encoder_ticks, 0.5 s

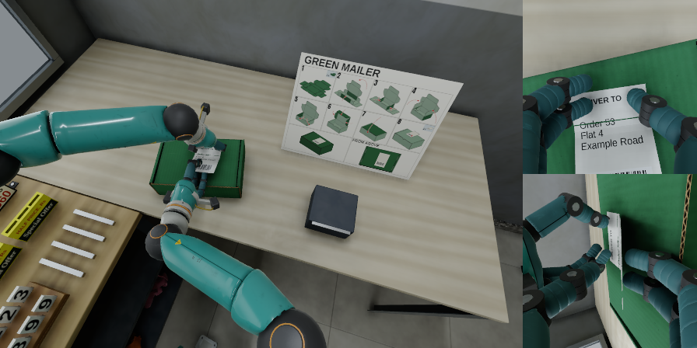R joints 97 -1 -91 67 10 -63 -80, 564 263 119, 86 36 -37, -35 -14 -93, 20, tips 0 -17 145, 12 21 146, -12 19 147. L joints 97 58 -92 77 -103 63 -33, 651 294 100, 37 16 -92, 20 -98 -9, 30, tips 0 24 146, 12 -23 147, -12 -23 147. Torso joints 463. Base. Camera 354 -39 706, 42 22 -88, 48 -88 1
3148,2034,1011,2813,2165,1336,1142,20,0,-17,145,12,21,146,-12,19,147,3146,2711,1006,2926,875,2761,1672,30,0,24,146,12,-23,147,-12,-23,147,463,0,0,2048

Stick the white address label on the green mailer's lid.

3147,2093,992,3008,2173,1210,1178,18,0,-18,146,12,17,147,-12,18,146,3147,2713,1006,2928,874,2760,1673,31,0,24,146,12,-23,147,-12,-23,147,462,0,0,2048
